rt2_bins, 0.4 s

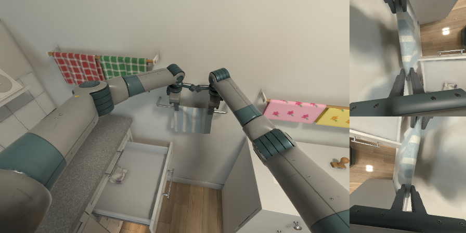R 839 -66 1103, 31 0 -95, 95 0 31, 19. L 839 123 1105, 31 0 -95, -95 -1 -31, 18. Base. Head 10 42. Camera 144 15 1672, 73 13 -67, 17 -99 0

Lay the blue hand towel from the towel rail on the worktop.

0 126 128 132 128 128 128 225 126 127 133 128 128 128 226 128 128 128 128 128
